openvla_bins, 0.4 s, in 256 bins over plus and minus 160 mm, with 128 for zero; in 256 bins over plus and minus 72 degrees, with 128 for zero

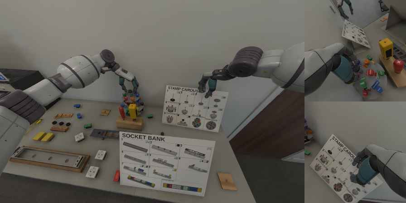R 317 -55 613, 0 75 66, -8 -66 75, 35, tips 21 30 153, 34 86 155, 9 86 155. L -168 -86 756, 0 74 67, -100 0 0, 37, tips 22 -30 153, 34 -87 154, 9 -88 154. Base. Head 0 42. Camera 1458, 0 -74 -67

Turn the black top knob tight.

128 128 128 128 128 128 76 128 128 128 128 128 128 128 128 128 131 129 127 127 92 95 73 128 128 128 128 128 128 128 130 128 128 128 128 128 128
